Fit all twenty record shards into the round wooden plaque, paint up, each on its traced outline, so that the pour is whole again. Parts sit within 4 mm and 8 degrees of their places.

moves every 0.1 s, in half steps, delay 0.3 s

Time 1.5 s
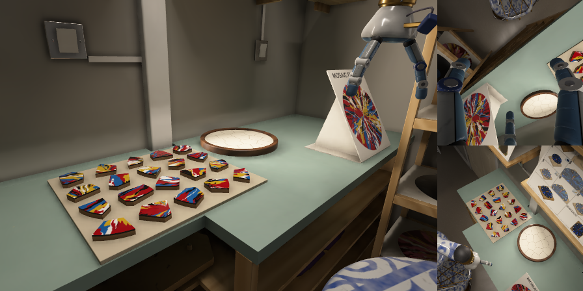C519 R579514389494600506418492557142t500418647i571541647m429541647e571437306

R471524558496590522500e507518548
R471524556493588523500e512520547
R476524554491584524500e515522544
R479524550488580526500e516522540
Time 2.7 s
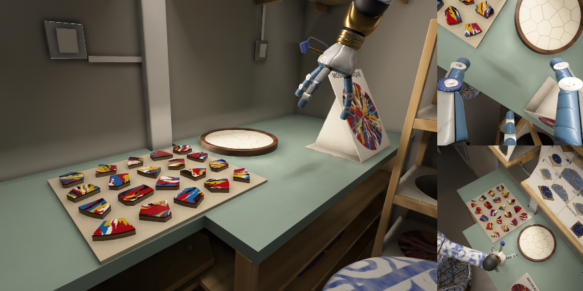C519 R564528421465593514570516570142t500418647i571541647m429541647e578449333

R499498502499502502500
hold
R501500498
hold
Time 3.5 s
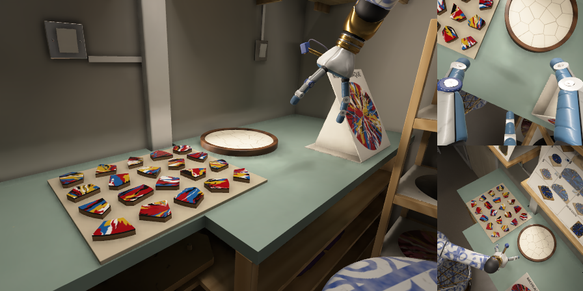C519 R563528422462591515575521563142t500418647i571541647m429541647e579450334

B525467530
B531461536
B535456541
B538452544
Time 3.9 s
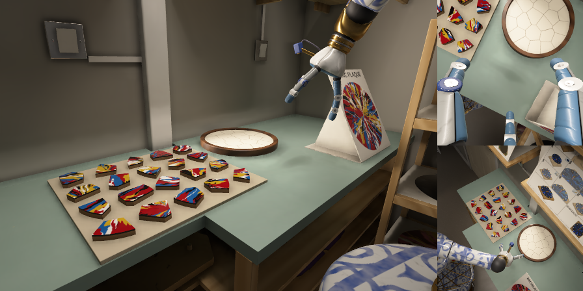C519 R559528432461591513571521568142t500418647i571541647m429541647e581450345

B539450545
B540450546
B538453544
B535456540
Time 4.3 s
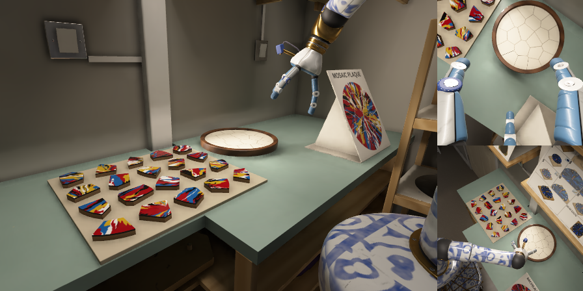C519 R550528452460591507561521576142t500418647i571541647m429541647e583450369

B530461535
B524468529
B518477522
B511486514
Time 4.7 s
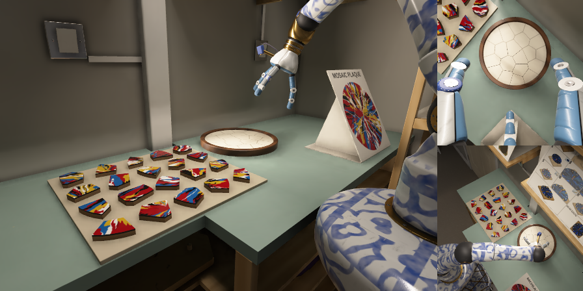C519 R539528469459591502551521583142t500418647i571541647m429541647e582450390

B504494505
hold
hold
hold
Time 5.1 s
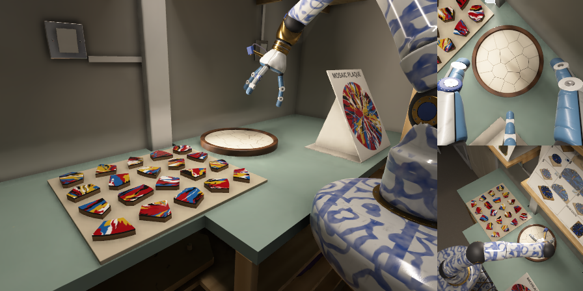C519 R534528475459591500547521586142t500418647i571541647m429541647e581450398

hold
hold
R485496481500498500500
R467494460500494500500
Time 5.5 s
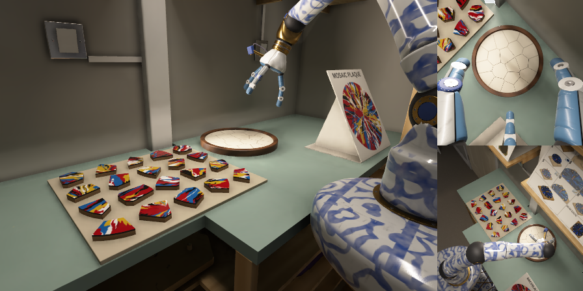C519 R535528475459591501547521586142t500418647i571541647m429541647e581450398

R450492437500492500500
R436488422500490500500
R426486412500488497500
R423486406500488497500
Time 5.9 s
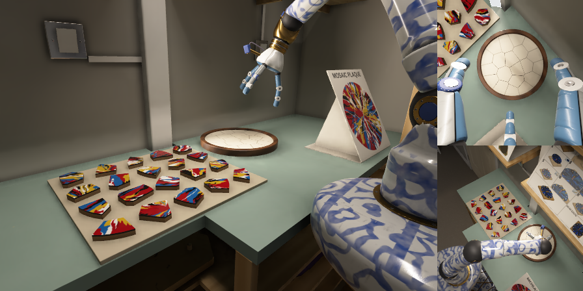C519 R528527466459591499544521587142t500418647i571541647m429541647e580447393

R423486406500488500500
R424484405499486502500
R423484406500486500500
R423486406498488499500
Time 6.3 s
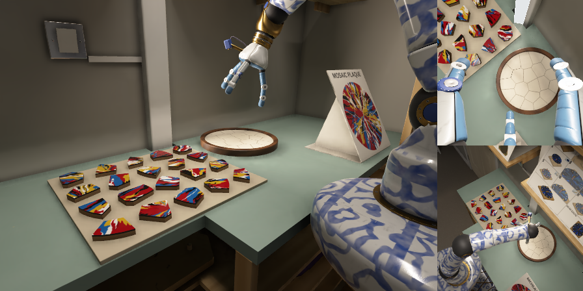C519 R511524446460592496536520591142t500418647i571541647m429541647e577442381

R421486405497488500500
R423486406499486502500
R423486406500486500500
R424486408500488500500
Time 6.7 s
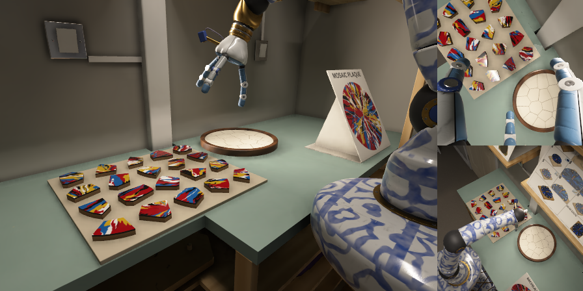C519 R494521424461592492527520594142t500418647i571541647m429541647e574440374

R426486412499488502500
R435488420499490502500
R449490439500492503500
R467494457500494503500
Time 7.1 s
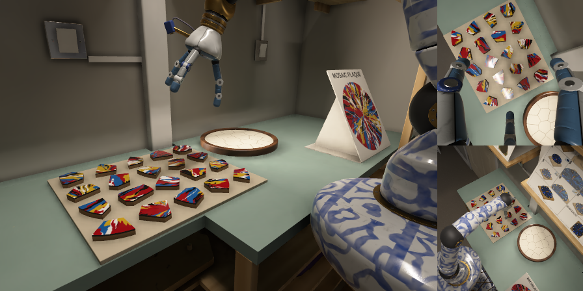C519 R477518403462592488518520596142t500418647i571541647m429541647e569440370

R483496480499496502500
R495498494
hold
hold
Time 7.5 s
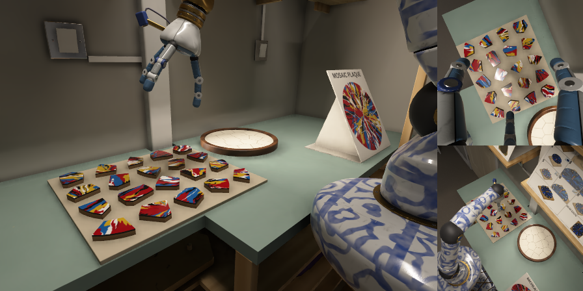C519 R469516393462592487514520597142t500418647i571541647m429541647e566441369

hold
R492506497503500500500t500503500i498499500m502499500
R483516492t500508500i493496500m507496500
R473526489506498499500t500512500i490494500m510494500
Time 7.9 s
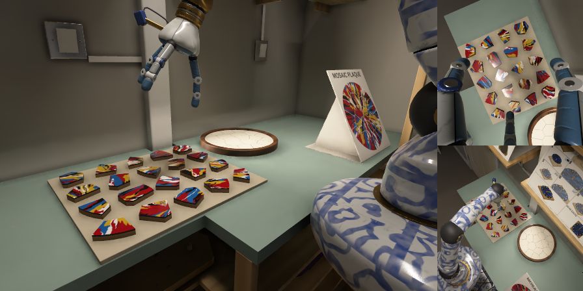C519 R469516393462591486513520597142t500418647i571541647m429541647e566441369

R468532486507496498500t500511500i491495500m509495500
R465534483508498499500t500508500i491495500m509495500
R463536482508498499500t500506500i491495500m509495500
R460536483510498497500t500505500i491495500m509495500
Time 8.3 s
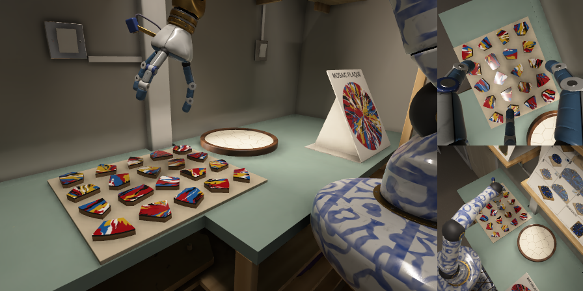C519 R464522391463592489512516598124t500430647i561535647m439535647e561443369

R460538483510498497500t500505500i491495500m509495500
R460538483508496499500t500506500i491495500m509495500
R462536481508496499500t500507500i491494500m509494500
R460536483510498497500t500508500i496498500m503498500
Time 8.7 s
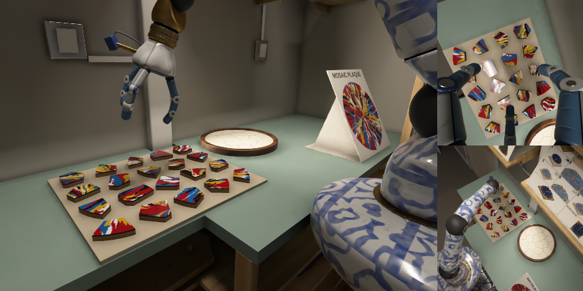C519 R455530387466594495511509599104t500437647i551529647m449529647e552447369

R462538484510498497500t500508500i496498500m504498500
R462538484508498499500t500508500i497499500m503499500
R460538483508498499500t500499499i496497499m504498499
R462536481510498497500t500509499i483490497m517490497
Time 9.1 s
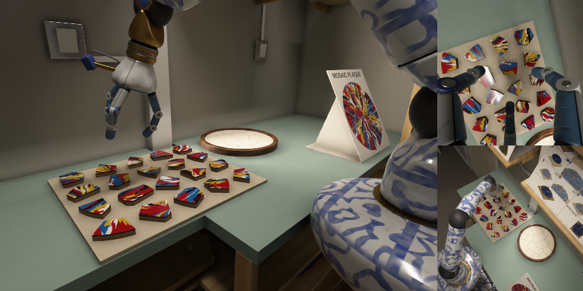C519 R447539383468595500508503600087t500446647i543525647m456525647e543453367

R462536481510498497500t500503500i500499500m501499500
R460538483508496499500t500511499i492496499m508495499
R462538484508496499500t500499500i508505501m492504501
R462538484508498499500
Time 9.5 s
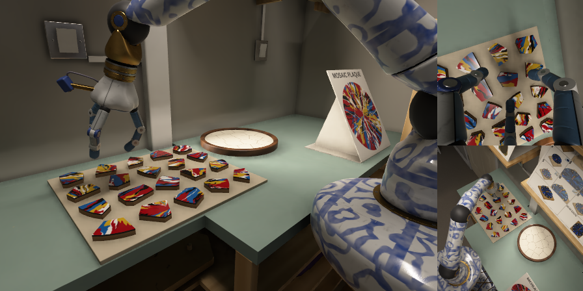C519 R438547379470595506507496600065t500454646i533519646m467519646e533461364

R462536481510498497500
R463534482510498497500m497502500
R466532485508498499500
R474524488506498499500
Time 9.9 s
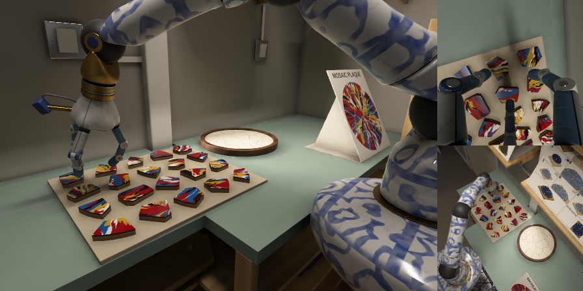C519 R429556375472595511504489599076t500453646i540523647m460523647e524471360

R482516494
R492508497502498501500
hold
hold
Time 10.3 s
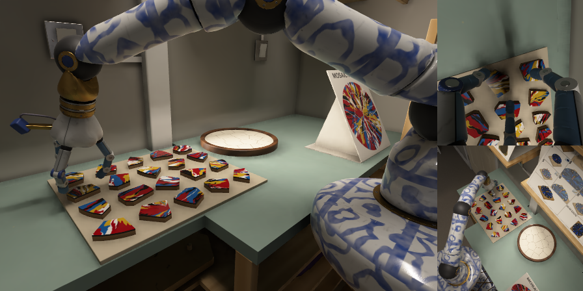C519 R423562373474595515503485599078t500453646i541524647m459523647e519480357

hold
R503514500500502500500
R504528501500504500500
R503528500
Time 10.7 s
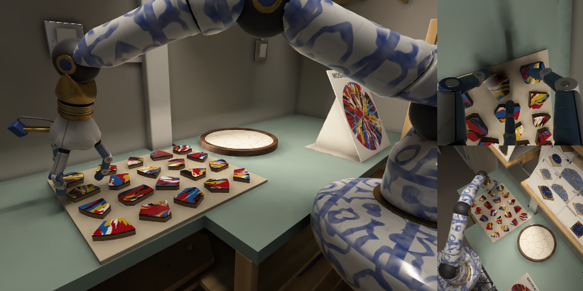C519 R423562373473595515502485599078t500453646i541524647m459523647e519480357

R501520498
R500510500
hold
hold
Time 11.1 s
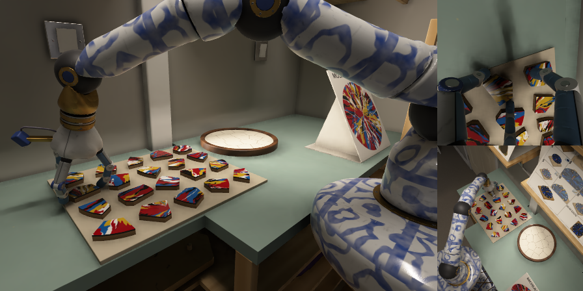C519 R424567372473595516504484599078t500453646i541524647m460524646e518482356

R502502501499498502500
R500494503t500499501
R499494502m499499501
hold
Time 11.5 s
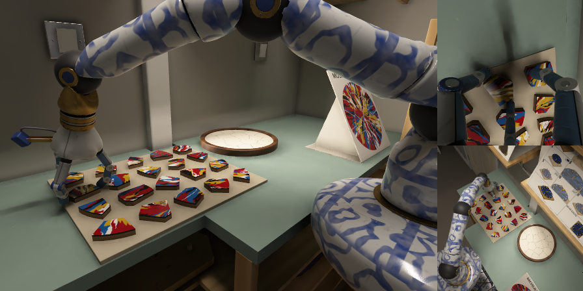C519 R424567372473595515503485599078t500453646i541524647m460524646e518481357

hold
R500498500
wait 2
Rt500506500i495497500m505498500
R500500500t500511500i490494500m510495500
